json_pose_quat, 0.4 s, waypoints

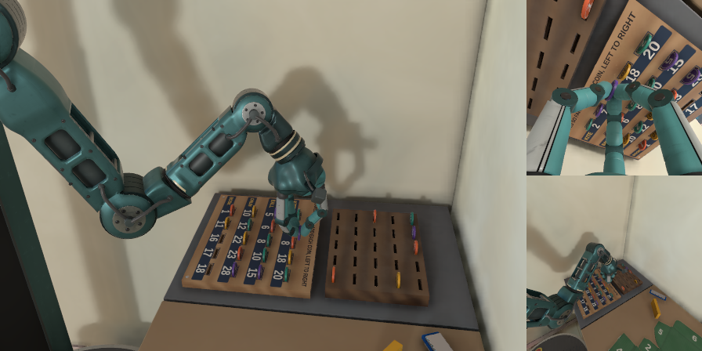R 449 228 81, 1 0 -100, -98 -18 -1, 1, tips 0 -12 153, 6 4 150, -6 4 150. Base. Camera 679 -511 628, -32 81 -49, 94 35 -4
{"arm": {"position": [0.449, 0.228, 0.081], "rotation": [0.004, -0.769, 0.639, -0.002], "gripper": 0.001, "thumb": [0.000, -0.012, 0.153], "index": [0.006, 0.004, 0.150], "middle": [-0.006, 0.004, 0.150]}, "base": [0.000, 0.000, 0.000]}

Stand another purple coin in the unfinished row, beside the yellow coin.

{"arm": {"position": [0.322, 0.233, 0.078], "rotation": [0.008, -0.769, 0.639, -0.007], "gripper": 0.000, "thumb": [0.000, 0.005, 0.143], "index": [-0.007, -0.004, 0.141], "middle": [0.008, -0.004, 0.141]}}
